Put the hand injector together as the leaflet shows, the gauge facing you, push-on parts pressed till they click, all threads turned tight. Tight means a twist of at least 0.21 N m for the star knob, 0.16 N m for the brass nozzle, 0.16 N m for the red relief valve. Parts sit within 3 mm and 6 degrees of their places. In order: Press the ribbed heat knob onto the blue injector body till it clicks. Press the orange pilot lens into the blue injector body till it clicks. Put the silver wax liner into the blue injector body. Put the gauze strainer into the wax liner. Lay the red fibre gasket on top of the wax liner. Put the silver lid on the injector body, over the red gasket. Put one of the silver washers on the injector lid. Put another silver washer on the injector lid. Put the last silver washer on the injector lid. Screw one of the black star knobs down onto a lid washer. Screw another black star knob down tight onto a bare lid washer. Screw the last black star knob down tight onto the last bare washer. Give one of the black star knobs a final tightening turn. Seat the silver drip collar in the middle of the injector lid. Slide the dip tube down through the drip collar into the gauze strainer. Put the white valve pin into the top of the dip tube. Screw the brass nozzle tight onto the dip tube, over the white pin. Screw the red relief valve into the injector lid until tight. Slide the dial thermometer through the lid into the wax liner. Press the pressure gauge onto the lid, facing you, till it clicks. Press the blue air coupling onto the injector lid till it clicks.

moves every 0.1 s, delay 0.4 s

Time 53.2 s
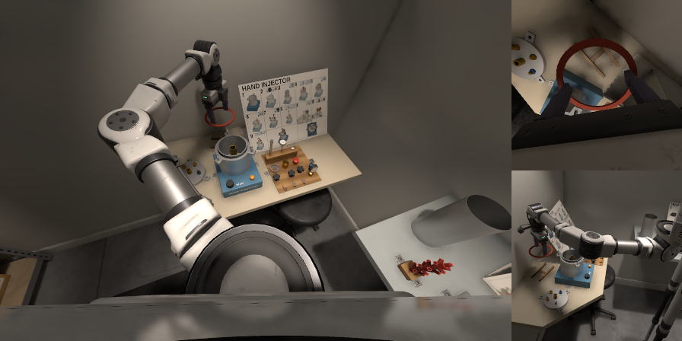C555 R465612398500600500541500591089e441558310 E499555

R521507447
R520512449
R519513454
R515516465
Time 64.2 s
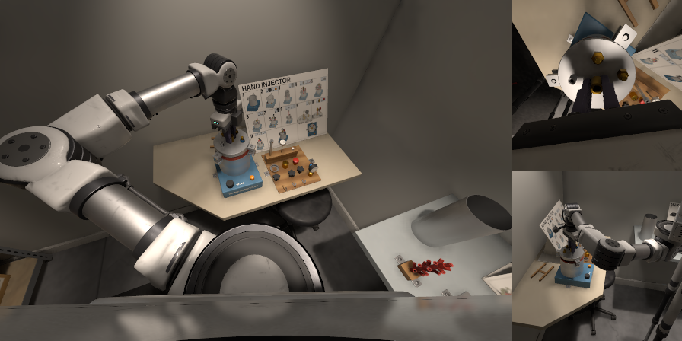C555 R481612360500600500543500590018e426553288 E499555

R500507500
R500499500
hold
hold
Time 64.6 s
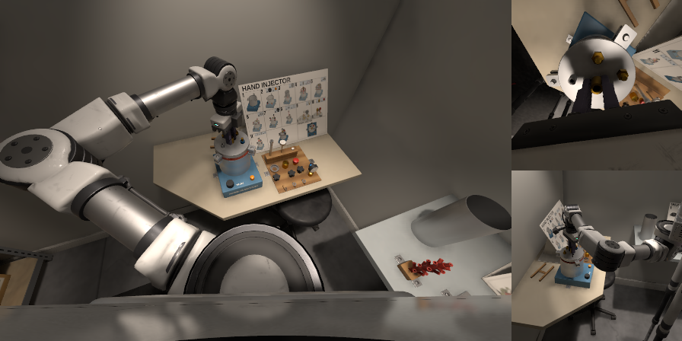C555 R481612360501600501543498590018e426554288 E499555

hold
hold
hold
R500500500
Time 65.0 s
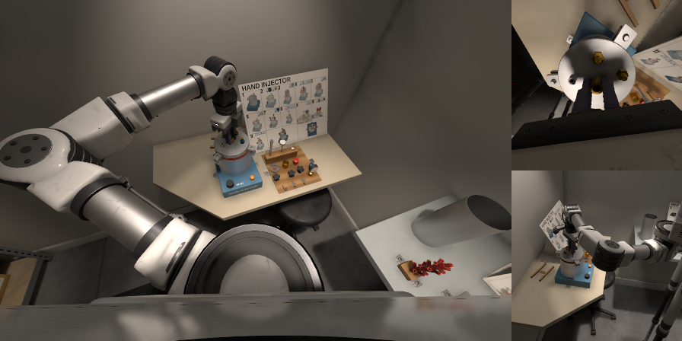C555 R481612360500600500543500590018e426553288 E499555

R500501499
R500503499499500500500
R501506499
R501508499
R500499500500500500500
R500499500499500500500
hold
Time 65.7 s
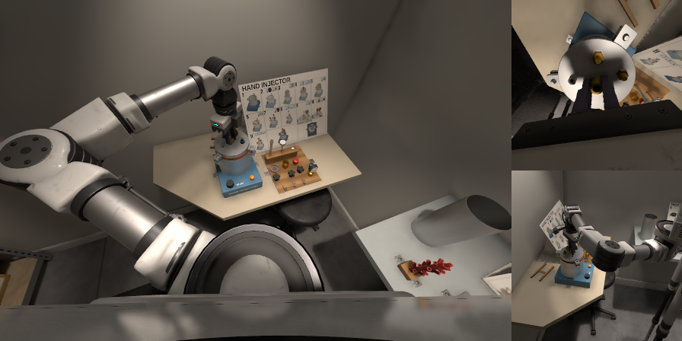C555 R481612360501600501543499590018e426554288 E499555

hold
hold
hold
R500488499499500500500
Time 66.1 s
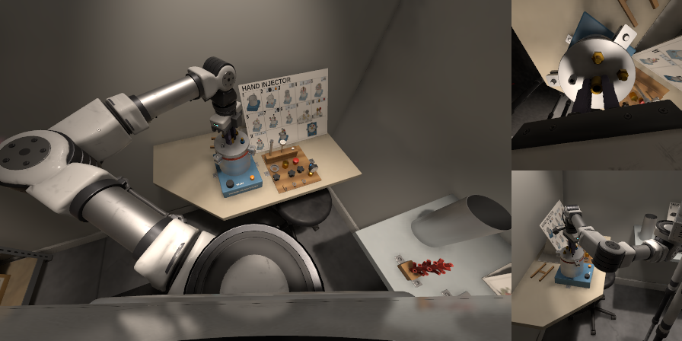C555 R481612360501600501543499590018e426553287 E499555

R500478499
R501480500
hold
R500498500
hold
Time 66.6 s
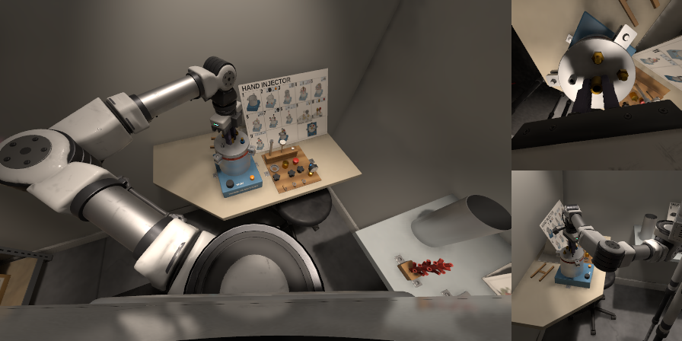C555 R481608359501600500543500590018e426552287 E499555

hold
R500500499
R500502499499500501500
R500504500
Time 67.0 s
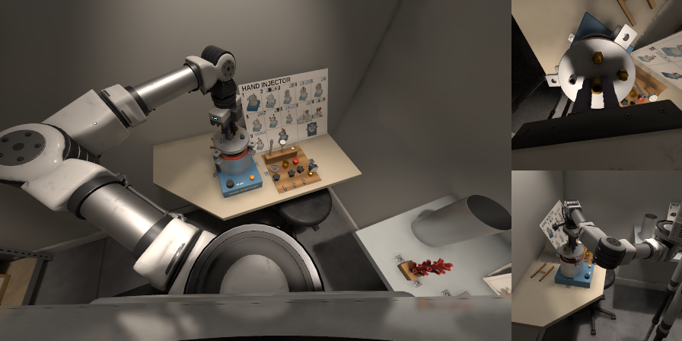C555 R481606359501600500543500590018e426551287 E499555

R500504500
R500505500
R500505500
R500504500
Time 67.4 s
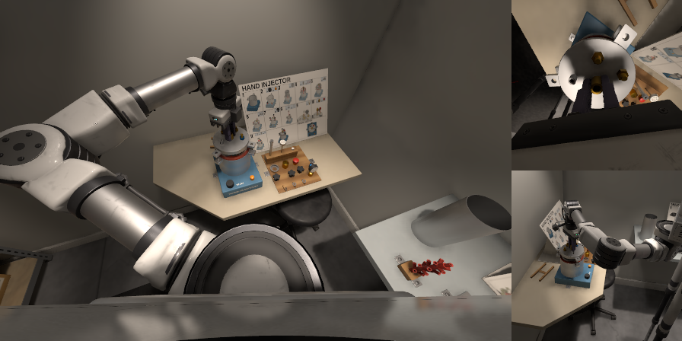C555 R481608359500600499543501590018e427551288 E499555

R500504499
R500505499
R500505500
R500504500
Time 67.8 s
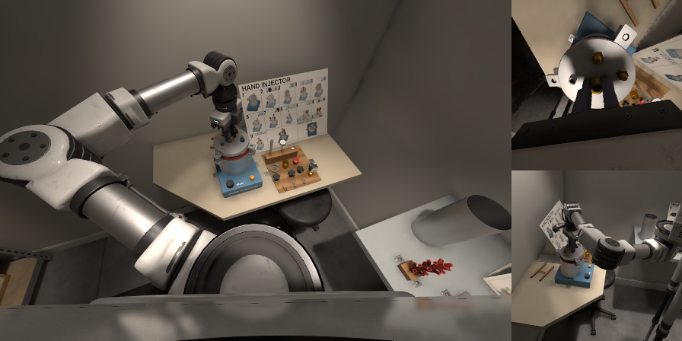C555 R481610359500600499543501590018e426552288 E499555

R500504500
R500504500
R500504500
hold
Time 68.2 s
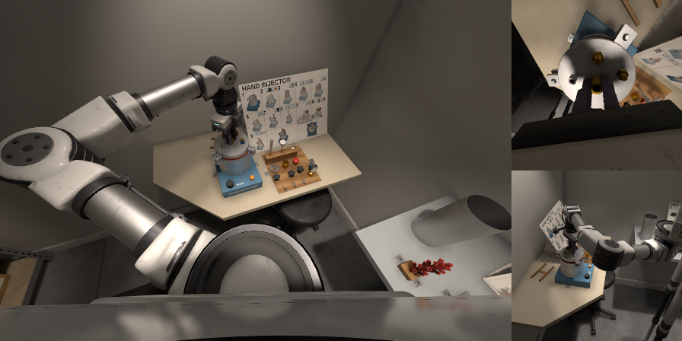C555 R481613359500600499543501590018e426553288 E499555

hold
R500499500500500500500
hold
hold
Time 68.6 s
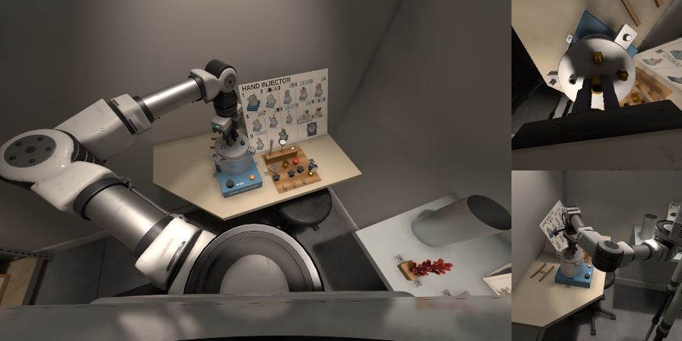C555 R481614360501600500543500590018e426554288 E499555

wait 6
R500500500500500500510
R500500500500500500509
hold
hold
hold
hold
R500493499499500501500
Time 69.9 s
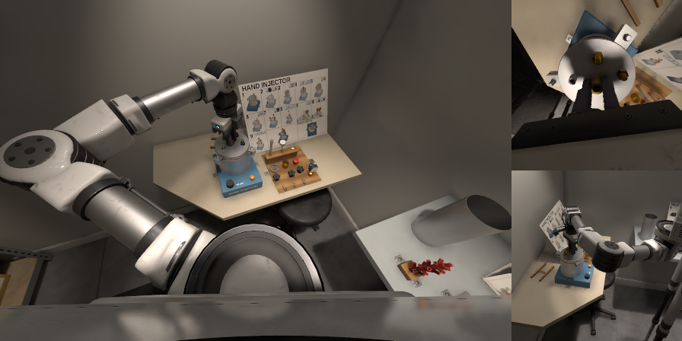C555 R481614360501600500543500590027e426554288 E499555

R500480499
R504472499500502500500
R508474497500503500500
R515483495500506500500
R523492492500508500500
